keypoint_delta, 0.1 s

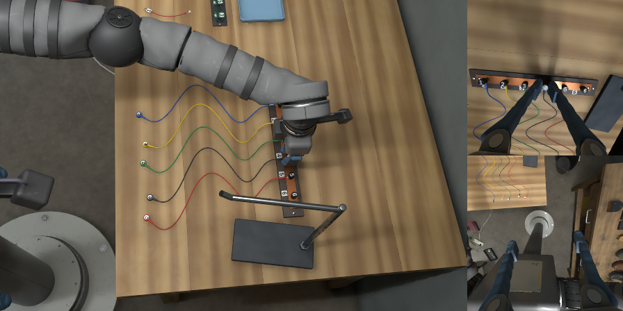R -221 525 115, 0 100 0, 20 0 -98, 124. L 195 985 407, 7 100 0, 3 -1 -100, 12. Camera 1022, 7 92 38, 100 -7 0

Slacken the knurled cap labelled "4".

R500500500 L500501501501500490501500510
